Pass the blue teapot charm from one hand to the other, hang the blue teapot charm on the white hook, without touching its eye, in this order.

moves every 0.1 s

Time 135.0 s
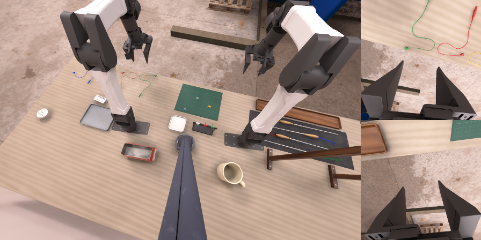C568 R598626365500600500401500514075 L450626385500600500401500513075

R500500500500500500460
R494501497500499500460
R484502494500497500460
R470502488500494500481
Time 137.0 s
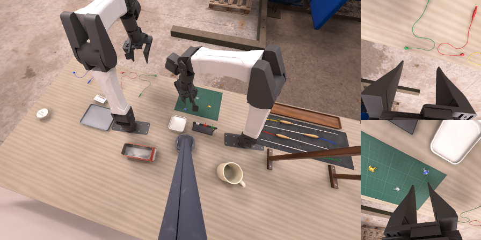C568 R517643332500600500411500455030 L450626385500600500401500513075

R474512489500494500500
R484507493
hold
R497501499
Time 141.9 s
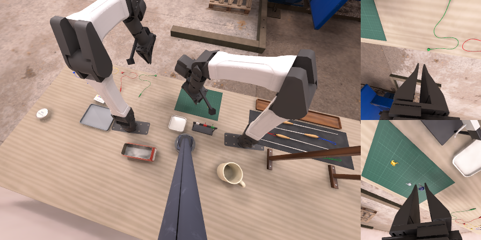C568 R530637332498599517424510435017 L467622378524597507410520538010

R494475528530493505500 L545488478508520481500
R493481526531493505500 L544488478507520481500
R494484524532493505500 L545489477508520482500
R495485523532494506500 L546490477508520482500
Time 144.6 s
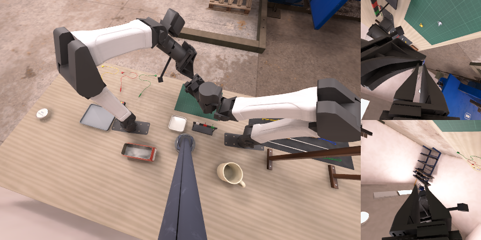C568 R523621354467520592430561462017 L518616349576562480485547587010

hold
L499501502
L497502504
L497501503
hold
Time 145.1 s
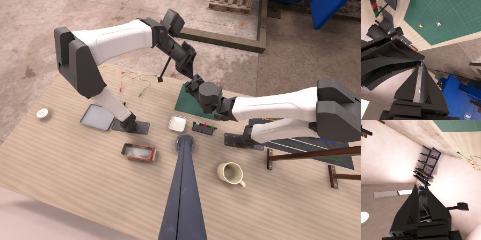C568 R523621354467520592430561462017 L517617350576562481484547587010

L500500501
hold
hold
L502501500
L503503499
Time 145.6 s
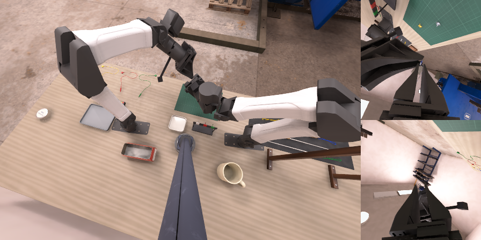C568 R523621354467520592430561462017 L518617350576562480484547587010

L504504499
L504505499
L504504499
L503503499
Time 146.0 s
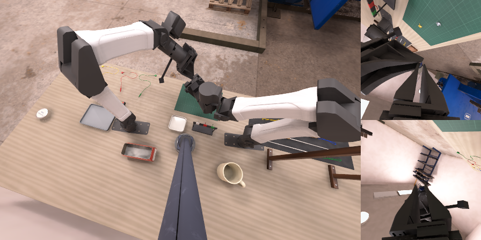C568 R523621354467520592430561462017 L519618350576562480484547587010

hold
L501502500
hold
hold
L499501502
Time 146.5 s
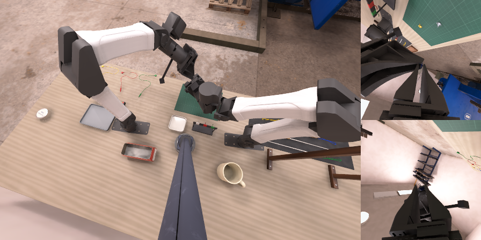C568 R523621354467520592430561462017 L519619350576562480484547587010

L499501503500500500497
hold
L499501501500500500497
hold
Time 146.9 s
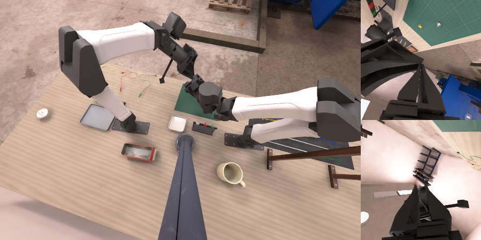C568 R523621354467520592430561462017 L519619350576562480485547587003

hold
hold
R500500500500500500520
L500501500501500501507
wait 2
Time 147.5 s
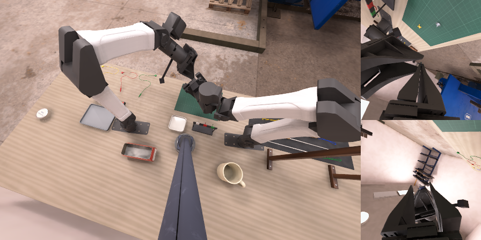C568 R523621354467520592430561462037 L519619350576563480484546587003

R503501498499501496500 L499500501500500500500
R507503495496503489500
R514507491491505480500 L497502497502502499500
R521511487487505473500 L493506492506505497500
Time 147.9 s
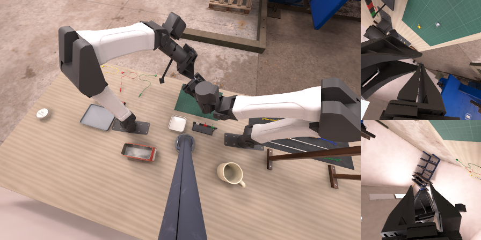C568 R526622352473529592438568461037 L519619350576562480485546588003

R528514483482502469500 L486510485511510495500
R532515480477498469500 L479514478517515492500
R533515479471494472500 L478517471521518490500
R531513478466491479500 L484519464523520489500
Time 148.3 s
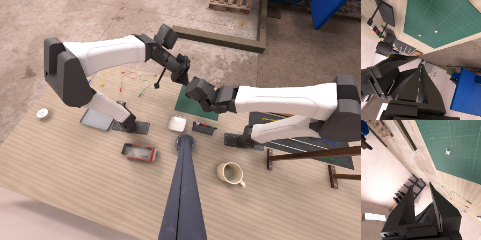C568 R537627346490560579468573440037 L512624342578559479504528596003

R525509479463490488500 L495519462522520490500
R520506479461488497500 L506517459522520490500
R513503481461488504500 L515515460522519490500
R506502482461489509500 L521514461523519490500
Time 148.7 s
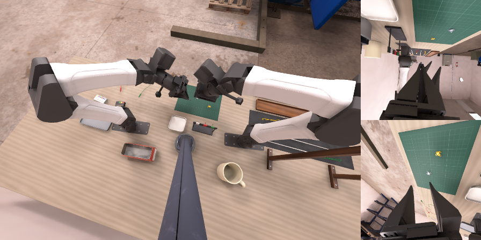C568 R545630338488591539485537408037 L513631327580555475532498595003

R498500483463491511500 L522513465522518491500
R494499485467493510500 L520511470520516492500
R491499487472495508500 L516508476516513494500
R491499490476497506500 L513506482512510495500
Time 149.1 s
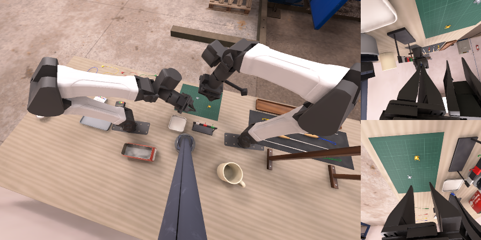C568 R544630332475597494492492401037 L520634315580553471549470582003

R492499494483498504500 L508504488508506497500
R495500497
L502501498502501500500
L501501500
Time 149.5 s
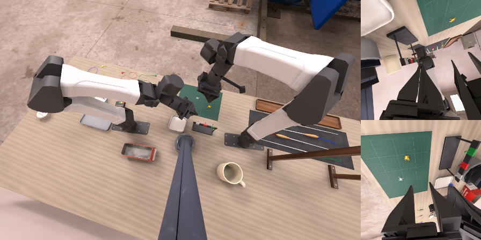C568 R542629330472594480494477403037 L522635312580553470553464577003

hold
L500501498
L499504492
L498506489
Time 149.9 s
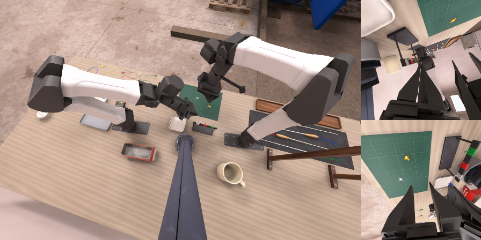C568 R542629330472594480494477403037 L522636311580553470553464577003

L498505490500500499500
L499503494
hold
hold
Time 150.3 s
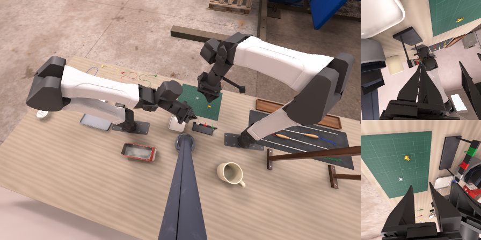C568 R542629330472594480494477403037 L522638308580552470553463577003

hold
L500502499
L500504499
L500503499
hold
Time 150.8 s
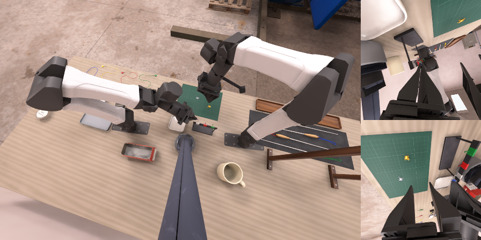C568 R542629330472594480494477403037 L522639308580552470553463577003

hold
hold
L500501499
L500502499
L501502499
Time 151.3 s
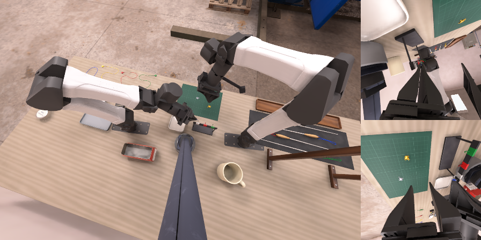C568 R542629330472594480494477403037 L521639307580552470553463577003

hold
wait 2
L500500500
L500501499
L500500499
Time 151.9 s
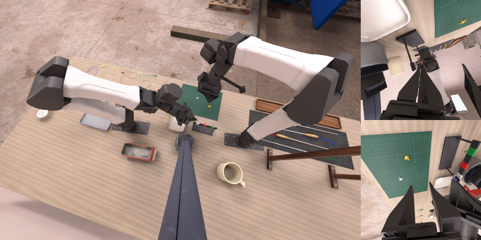C568 R542629330472594480494477403037 L521640307580552470553463577003

L500500499
L500500499
hold
hold
L500499500500500500510
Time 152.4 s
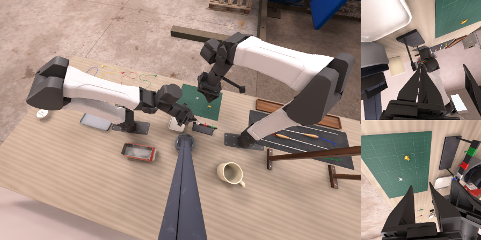C568 R542629330472594480494477403037 L521640307580552470553463577003

L500499500500500500505
hold
L498500500
L497499502
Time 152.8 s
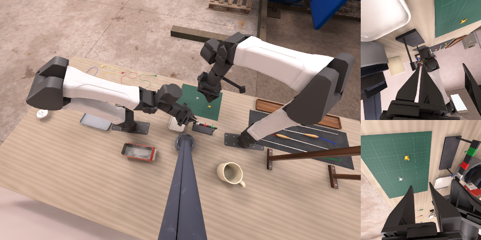C568 R542629330472594480494477403037 L521639307580552471552463577006

L494498503
L491495506
L490485508
L491475510500500500534
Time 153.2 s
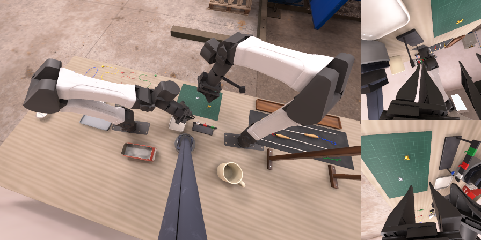C568 R542629330472594480494477403037 L519637309580552470553463577006

L491469510
L491469511
L492473509
L494479506
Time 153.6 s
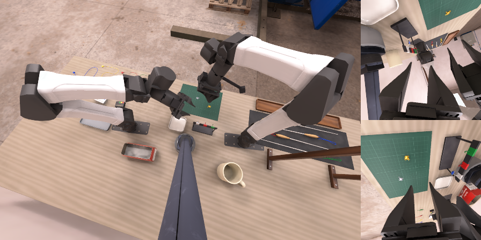C568 R542629330472594480494477403037 L516626313580552471553463576040

L497487503
hold
hold
hold
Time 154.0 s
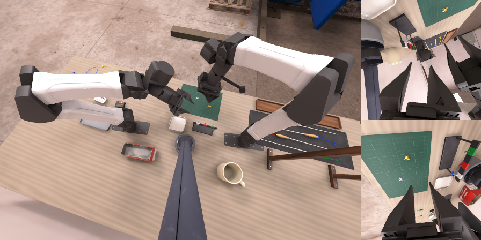C568 R542629330472594480494477403037 L515623314580552471552463577040

hold
hold
hold
hold
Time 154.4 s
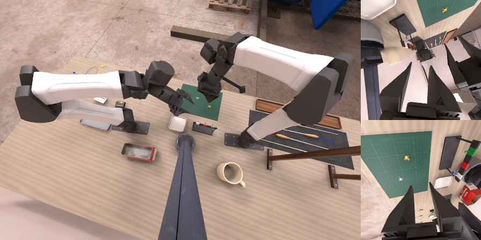C568 R542629330472594480494477403037 L515623314580552471552463577040

hold
hold
hold
hold
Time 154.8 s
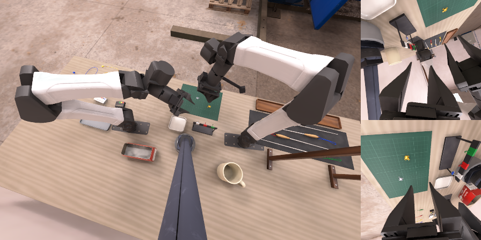C568 R542629330472594480494477403037 L515623314580552471552463577040

done
